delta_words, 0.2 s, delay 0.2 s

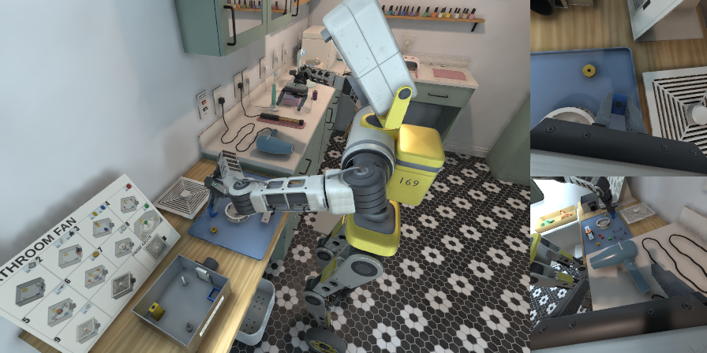R 117 532 1193, -44 57 -69, -85 0 53, 110. L -213 725 667, -33 86 -38, -75 0 66, 21. Base. Camera 773, 0 64 76, 100 0 0

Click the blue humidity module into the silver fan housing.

L up 20 tipaway 0 close 21
